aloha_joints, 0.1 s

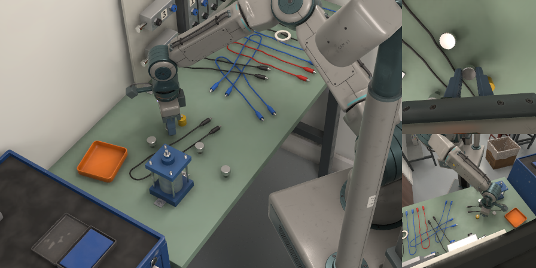R joints -4 63 55 89 -57 60 -8, 517 347 35, -1 -1 -100, 99 -13 -1, 24. Torso joints 514. Base. Camera -678 629 1336, 65 -20 -74, -34 -94 -5
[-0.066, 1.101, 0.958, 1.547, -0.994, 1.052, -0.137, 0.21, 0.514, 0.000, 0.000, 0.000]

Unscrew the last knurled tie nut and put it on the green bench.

[-0.071, 1.107, 0.947, 1.545, -0.994, 1.040, -0.137, 0.00, 0.514, 0.000, 0.000, 0.000]
